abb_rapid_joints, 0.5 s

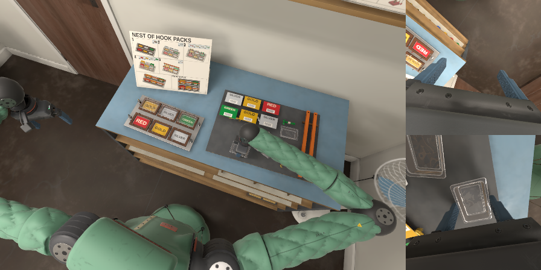R joints 104 68 -104 132 92 -86 -14, 560 -301 32, 0 -1 -100, -98 21 0, 65. L joints 129 87 -93 130 116 -115 68, 445 470 291, 0 0 -100, -34 94 0, 110. Torso joints 466. Base. Camera 214 -148 1000, 37 5 -93, 17 -99 2
T_ROB_R: MoveAbsJ [103.7,68.0,-104.4,132.5,92.2,-85.5,-14.3], vmax, fine, tool0;
T_ROB_R: g_MoveTo 65.2;
T_ROB_L: MoveAbsJ [128.5,87.3,-92.6,130.1,116.0,-115.1,68.3], vmax, fine, tool0;
T_ROB_L: g_MoveTo 110.0;
Set_torso [465.9];
Set_base [0.0,0.0,0.0];

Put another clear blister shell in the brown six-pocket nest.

T_ROB_R: MoveAbsJ [108.2,63.1,-101.8,131.7,98.7,-88.2,-10.5], vmax, fine, tool0;
T_ROB_R: g_MoveTo 62.2;
T_ROB_L: MoveAbsJ [128.5,87.3,-92.6,130.1,116.0,-115.2,68.3], vmax, fine, tool0;
Set_base [0.1,0.1,0.0];
